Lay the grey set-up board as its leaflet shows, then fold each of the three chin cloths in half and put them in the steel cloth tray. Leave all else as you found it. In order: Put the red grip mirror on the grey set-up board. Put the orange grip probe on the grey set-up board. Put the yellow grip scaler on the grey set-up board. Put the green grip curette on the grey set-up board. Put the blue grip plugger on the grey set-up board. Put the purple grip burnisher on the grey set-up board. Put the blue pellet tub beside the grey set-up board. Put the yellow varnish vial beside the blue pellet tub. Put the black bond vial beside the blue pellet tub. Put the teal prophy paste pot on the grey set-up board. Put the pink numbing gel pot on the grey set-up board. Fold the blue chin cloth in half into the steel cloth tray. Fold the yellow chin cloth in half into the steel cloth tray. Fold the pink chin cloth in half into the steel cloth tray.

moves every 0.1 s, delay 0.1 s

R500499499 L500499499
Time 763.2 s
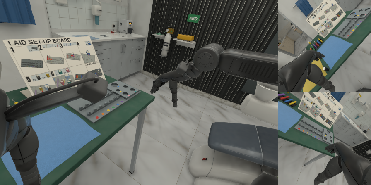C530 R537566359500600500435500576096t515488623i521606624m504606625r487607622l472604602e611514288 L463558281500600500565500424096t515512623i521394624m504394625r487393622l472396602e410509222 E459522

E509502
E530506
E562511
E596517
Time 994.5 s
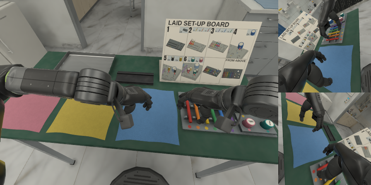C551 R548600306500600500442500581063t515508625i524586625m506586626r490541566l478539559e631576254 L501600308501600499421500438064t515492625i524414625m506413625r490460566l479460559e403558305 E506549

R490502509500514500500 L488501511500484501500
R490502508501513500500 L488501511501485500500
R490502508500513500500 L488502511501485500500
R490502509500514500500 L487501511500485500500
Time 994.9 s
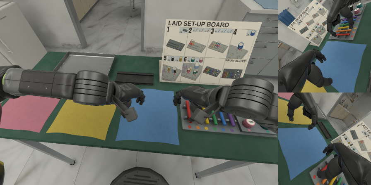C551 R544601310500600500459500591063t515508625i524586625m506586626r490541566l478539559e625581263 L496601313501600500437500423064t515492625i524414625m506413625r490460566l479460559e401558304 E506549

R490503509500514500500 L487501512500484500500
R490504509500513499500 L488502512500484500500
R491507509500513499500 L489505511500485501500
R494515510500509500500 L492512512500489501500
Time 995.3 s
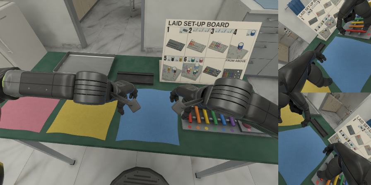C551 R540603314500600500477500597063t515508625i524586625m506586626r490541566l478539559e617585271 L491603318501600500456500410064t515492625i524414625m506413625r490460566l479460559e401559303 E506549

R497522510500504500500 L495520512500493500500
R500525509 L498526510e500511497
R500524508 L500527508
R501518506 L501520505
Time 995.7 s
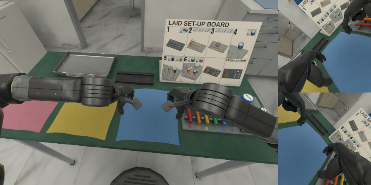C551 R539612318500600499483501599063t515508625i524586625m506586626r490541566l478539559e614589271 L489611323500600499464500407064t515492625i524413625m506413625r490460566l479460559e400563302 E506549

R500511503 L500512503
R500505501 L500505501
L500501500501499500500
hold
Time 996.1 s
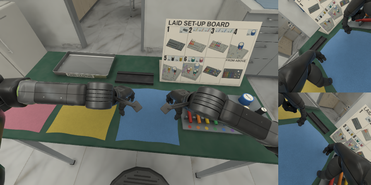C551 R539616320500600500483500599063t515508625i524586625m506586626r490541566l478539559e614592269 L489616324501600500464500407064t515492625i524413625m506413625r490460566l479460559e400566302 E506549

hold
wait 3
R500499499500501500500
hold
hold
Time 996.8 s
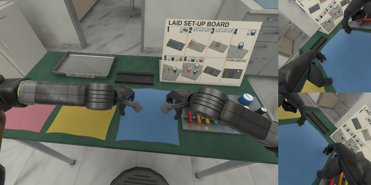C551 R539616320500600500484500599063t515508625i524586625m506586626r490541566l478539559e614592269 L489616324501600500465500406064t515492625i524413625m506413625r490460566l479460559e401566302 E506549

R500500499 L500500499
R500502499 L500502499
R500505500501500500500 L500505499
R500508500 L500508499
